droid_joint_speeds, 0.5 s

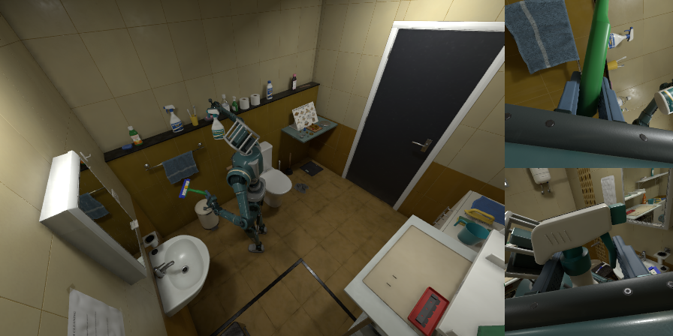R joints 120 57 -68 88 -2 71 -40, 321 -155 710, -23 97 -1, 97 23 0, 63. L joints -27 42 -10 117 3 32 95, 380 188 166, 72 -63 29, -47 -14 87, 23. Torso joints 510. Base. Camera -305 1168 1374, 19 -73 -66, -98 -19 -7

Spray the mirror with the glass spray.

[-0.01, -0.04, 0.01, -0.01, 0.03, 0.02, -0.01, 0.45, 0.00, 0.00, 0.00, 0.00, 0.00, 0.00, 0.00, 0.99, 0.000, 0.000, 0.000, 0.000]
